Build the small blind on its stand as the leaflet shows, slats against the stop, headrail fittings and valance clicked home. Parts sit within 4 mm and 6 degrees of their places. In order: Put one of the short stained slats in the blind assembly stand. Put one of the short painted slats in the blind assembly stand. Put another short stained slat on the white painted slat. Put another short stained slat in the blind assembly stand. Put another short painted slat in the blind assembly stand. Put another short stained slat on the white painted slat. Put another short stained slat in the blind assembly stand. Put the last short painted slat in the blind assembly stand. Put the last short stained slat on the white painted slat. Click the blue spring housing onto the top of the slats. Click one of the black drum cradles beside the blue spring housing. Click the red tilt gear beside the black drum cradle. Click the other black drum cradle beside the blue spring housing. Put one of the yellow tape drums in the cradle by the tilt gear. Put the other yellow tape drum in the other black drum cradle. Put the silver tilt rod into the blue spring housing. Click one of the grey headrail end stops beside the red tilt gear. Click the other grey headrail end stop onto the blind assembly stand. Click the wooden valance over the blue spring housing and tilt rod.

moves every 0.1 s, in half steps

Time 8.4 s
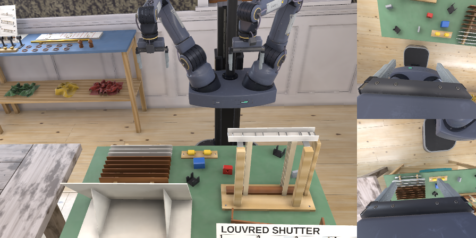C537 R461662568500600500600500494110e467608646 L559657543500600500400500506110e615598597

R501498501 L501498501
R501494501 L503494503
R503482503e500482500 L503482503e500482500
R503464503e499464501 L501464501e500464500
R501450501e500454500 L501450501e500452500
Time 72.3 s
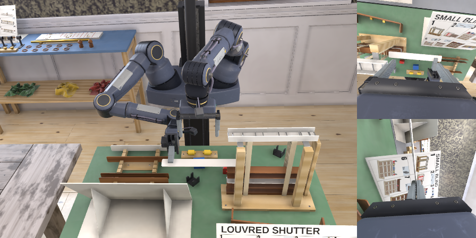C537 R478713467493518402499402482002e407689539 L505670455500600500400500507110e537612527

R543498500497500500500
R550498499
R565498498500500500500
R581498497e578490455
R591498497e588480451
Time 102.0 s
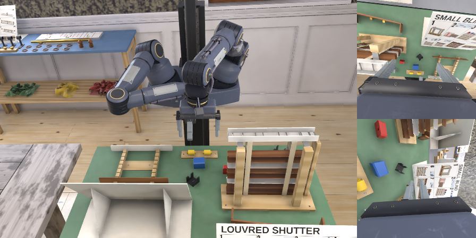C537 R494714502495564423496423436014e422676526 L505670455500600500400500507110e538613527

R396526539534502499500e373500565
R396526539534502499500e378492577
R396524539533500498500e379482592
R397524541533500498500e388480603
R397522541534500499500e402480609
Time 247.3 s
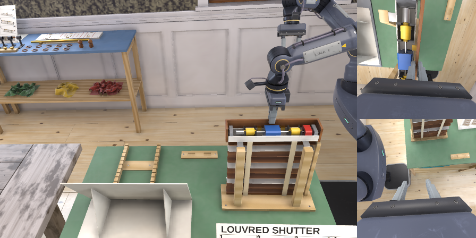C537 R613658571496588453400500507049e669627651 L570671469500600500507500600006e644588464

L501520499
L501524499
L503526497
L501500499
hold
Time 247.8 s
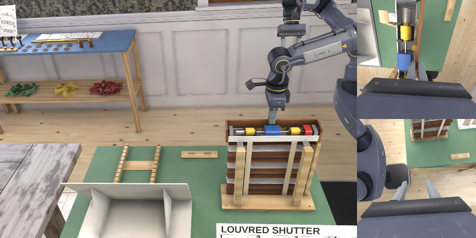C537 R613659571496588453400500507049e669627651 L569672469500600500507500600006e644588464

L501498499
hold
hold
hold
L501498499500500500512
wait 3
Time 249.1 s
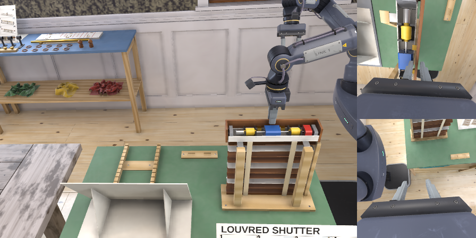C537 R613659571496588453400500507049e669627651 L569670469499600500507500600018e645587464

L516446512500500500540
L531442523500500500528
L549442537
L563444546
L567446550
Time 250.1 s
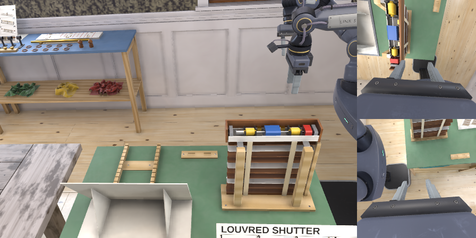C537 R613659571496588453400500507049e669627651 L588647484499600500507500600060e663579462

L503498500
hold
hold
hold
hold
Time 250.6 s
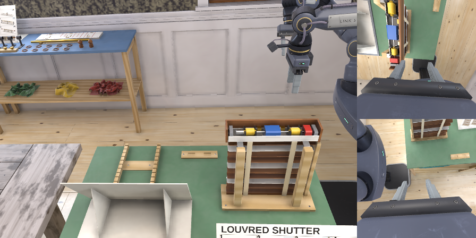C537 R613659571496588453400500507049e669627651 L588647485500600500507500600060e663579462

hold
hold
hold
hold
hold
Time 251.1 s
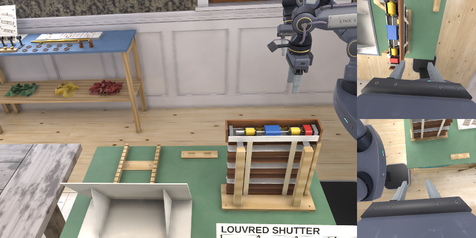C537 R613659571496588453400500507049e669627651 L588647485500600500507500600060e663579462

done
